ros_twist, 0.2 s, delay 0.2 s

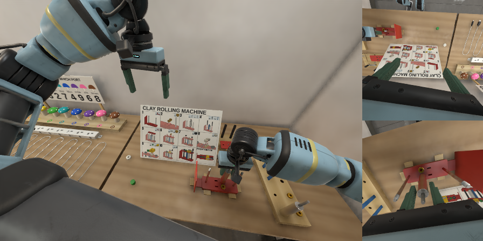R 427 -84 114, 2 0 -100, -19 98 0, 34. L 440 235 434, 0 0 -100, 0 100 0, 110. Base. Camera 136 26 616, 72 24 -65, 31 -95 0

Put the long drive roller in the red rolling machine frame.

right_twist: {linear: {x: -0.003, y: -0.021, z: 0.166}, angular: {x: 0.01, y: 0.00, z: -0.04}}
right_gripper: {position: 0.042}
left_twist: {linear: {x: 0.000, y: 0.000, z: 0.000}, angular: {x: 0.00, y: 0.00, z: 0.00}}
left_gripper: {position: 0.110}
cmd_vel: {linear: {x: 0.000, y: 0.000}, angular: {z: 0.00}}
